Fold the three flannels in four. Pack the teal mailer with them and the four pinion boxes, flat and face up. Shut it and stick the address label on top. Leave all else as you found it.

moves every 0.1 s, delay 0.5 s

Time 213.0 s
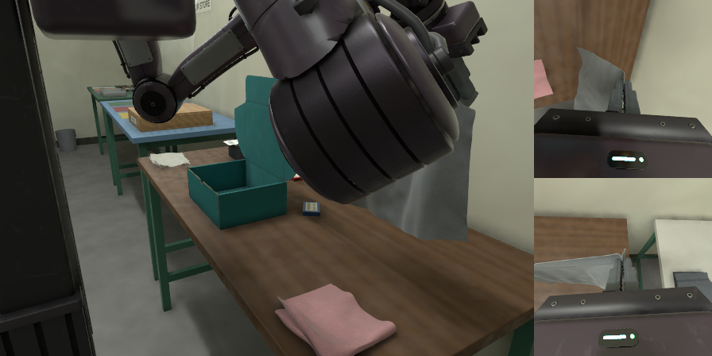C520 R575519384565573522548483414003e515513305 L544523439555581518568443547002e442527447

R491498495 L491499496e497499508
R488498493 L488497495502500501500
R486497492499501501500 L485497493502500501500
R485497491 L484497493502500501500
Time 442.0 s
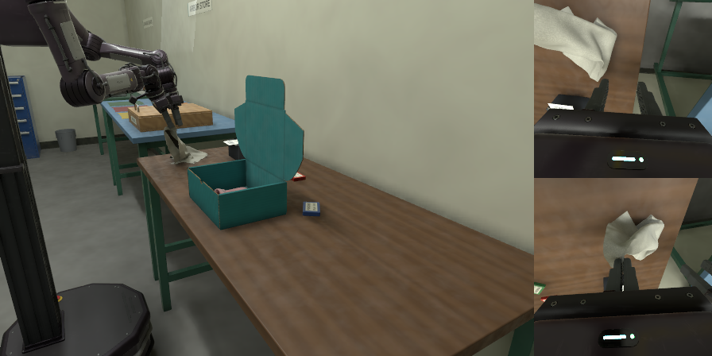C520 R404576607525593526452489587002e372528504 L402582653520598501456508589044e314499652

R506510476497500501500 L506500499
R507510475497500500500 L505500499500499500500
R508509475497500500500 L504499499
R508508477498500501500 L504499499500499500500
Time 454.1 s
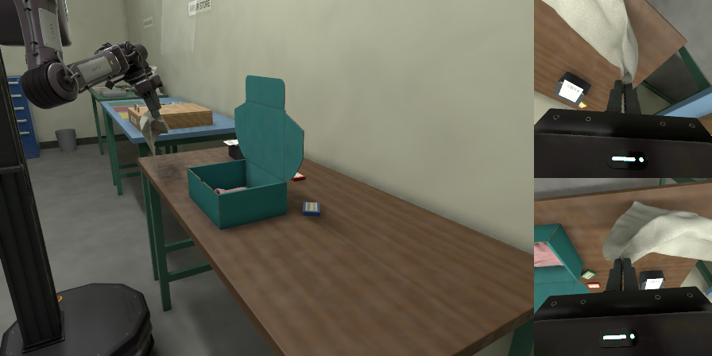C520 R405556562531593517452500587002e375522465 L389558616524596517415513551004e294529590

R493489493501500498500 L482487489501493497500
R494490493501500499500 L483489490501493497500
R494490494 L484490490502494497500
R494492495500500499500 L487491491501495498500e497499496
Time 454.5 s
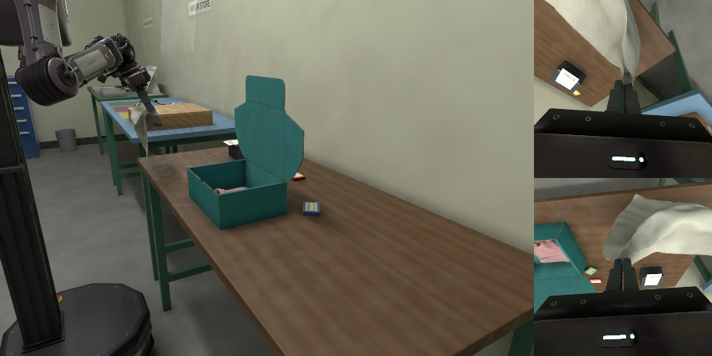C520 R402550558534592519451500587002e377520460 L380551611528593523410517540004e282526597

R496494496 L490492494501496498500e504510459
R498496497 L493495496501497499500e506510458
Le504504481
R499499499
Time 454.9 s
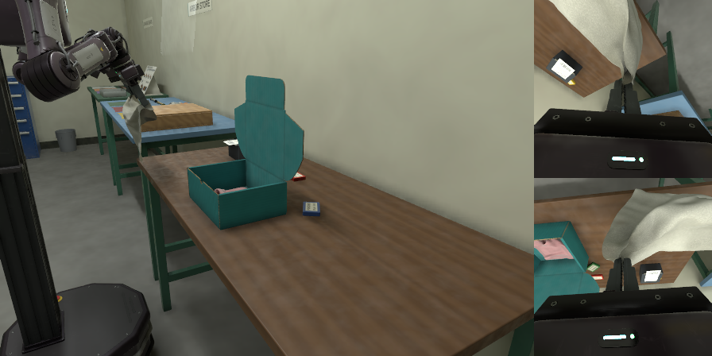C520 R399545555536591520451500587002e381517457 L373546607530591529407521530004e274521608

R499499500500500499500
hold
hold
R498500500
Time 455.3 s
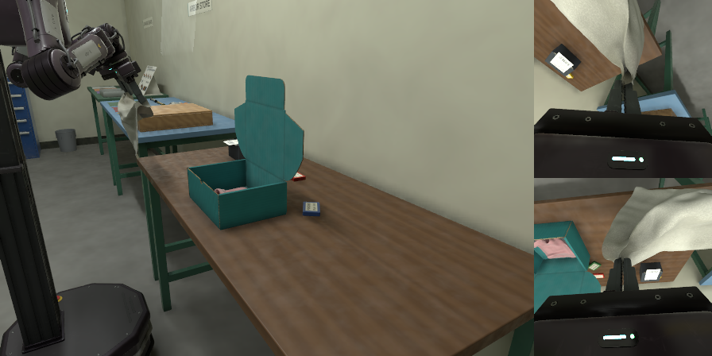C520 R398543554536591520451500587002e382516456 L369543605531590531406523526004e274522599

hold
hold
L498500500e500501494
Le500501493
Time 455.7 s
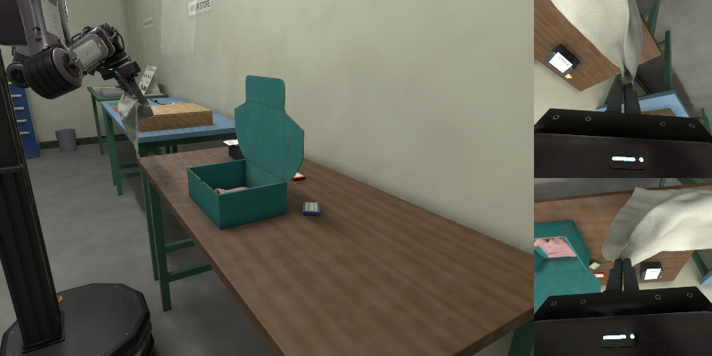C520 R398543554537591520451501587002e383515455 L369543605531590532406523526004e274523598

hold
R499499499
hold
hold
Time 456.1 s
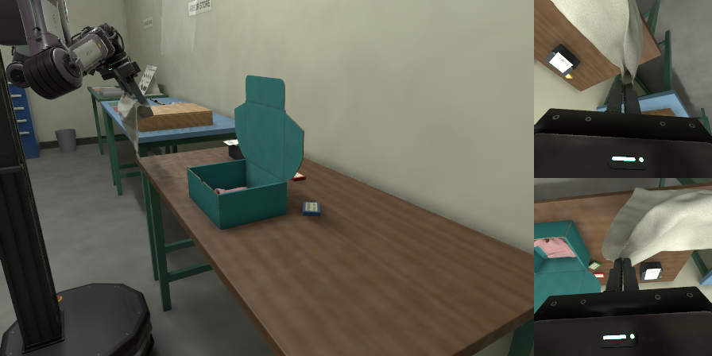C520 R398543554537591520451500587002e383515456 L369543605531590532406523526004e274523598

hold
hold
hold
hold
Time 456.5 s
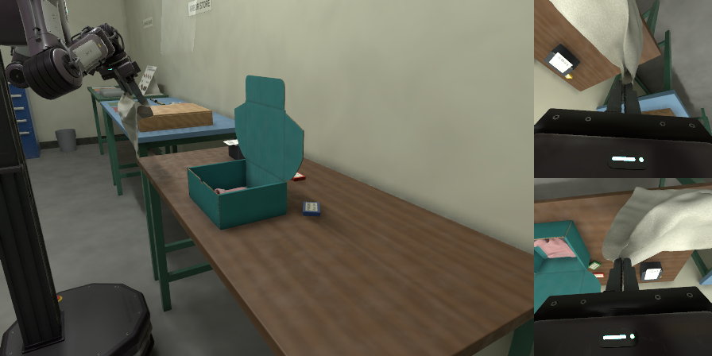C520 R398543554537591520451500587002e383515456 L369543605531590532406523526004e274523597

R499504500 L498504500
R499509500 L498509501
R499512500 L498512502
R499514500 L498514503
R499516499 L497516502
R499516499 L497516502
R499514500 L498515501
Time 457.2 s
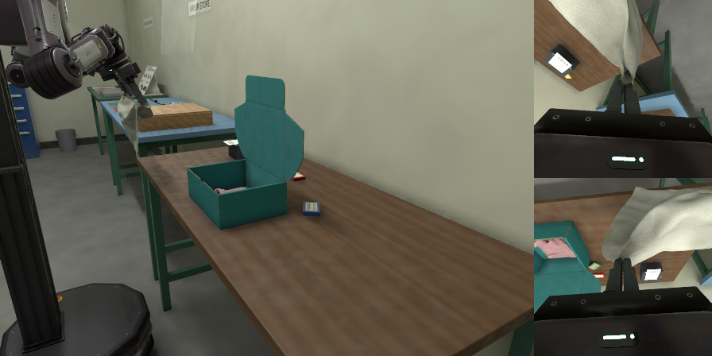C520 R398545554537591520452501587002e383515455 L369544605531590532406523526004e274523598

R499513499 L499513501
R501510500 L500510502499500500500
R503508502 L503508503e504500506
R506507504500500501500 L506507504498499500500e506504500
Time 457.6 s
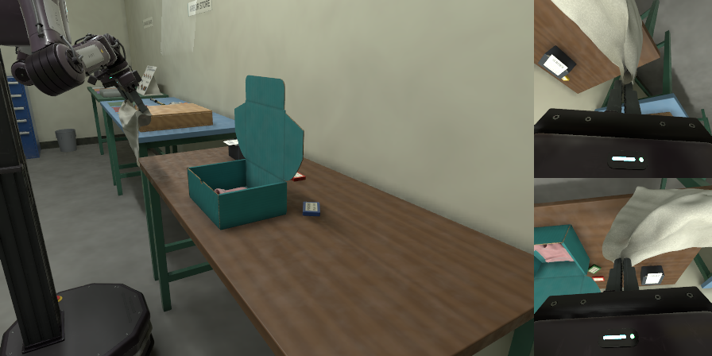C520 R398551554537591520452501587002e386513454 L368551606531590532406523526004e273521607

R509506506 L510506505e508505495
R513505508 L513505507498500500500e510508490
R516505509500500501500 L515505509497500500500e511509487
R517505510 L517505510497500500500e514509486
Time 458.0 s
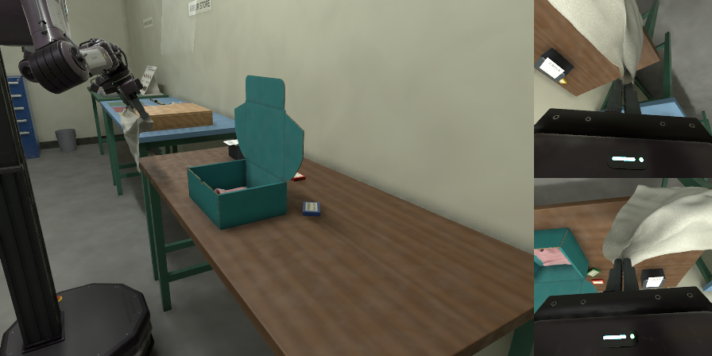C520 R398557554537591520451501587002e388512454 L369557608531590531406523526004e274518617

R516505509499500500500 L517505510497500500500e516509487
R516506509499500500500 L516506509497500500500e516508492
R516507509500500501500 L516507508498499500500e516506497
R514508508500500501500 L515508508498499500500
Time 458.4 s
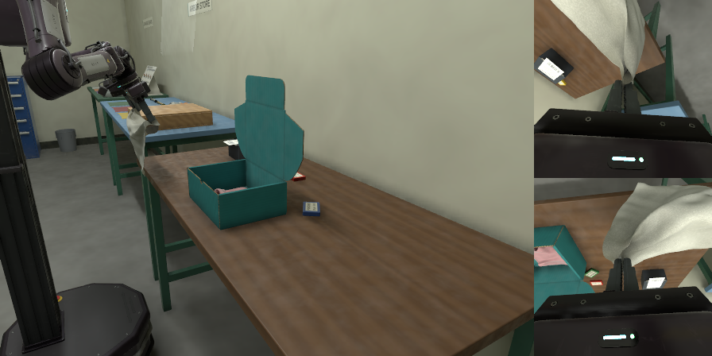C520 R404560558536591520451500587002e383516456 L374560610530591528406523525004e278521615

R513509507 L513509508498500500500
R514510508500500500500 L513510508498500500500
R514511508499500501500 L514511508498500500500
R514512508 L514512508
